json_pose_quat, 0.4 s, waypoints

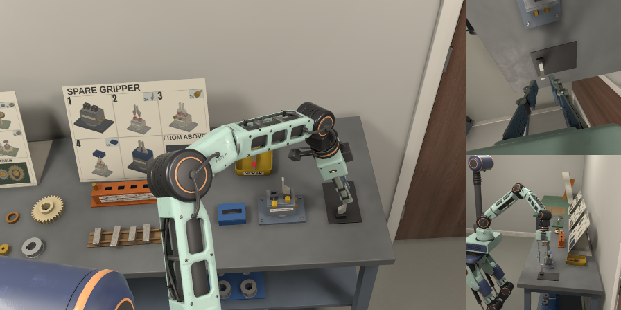R 549 -256 978, 4 -30 -95, 99 14 0, 30. Camera -206 -157 2002, 64 15 -75, 11 -99 -10
{"arm": {"position": [0.549, -0.256, 0.978], "rotation": [0.113, 0.646, 0.748, -0.101], "gripper": 0.030}}

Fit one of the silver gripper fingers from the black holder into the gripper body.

{"arm": {"position": [0.549, -0.256, 0.938], "rotation": [0.106, 0.670, 0.728, -0.100], "gripper": 0.022}}
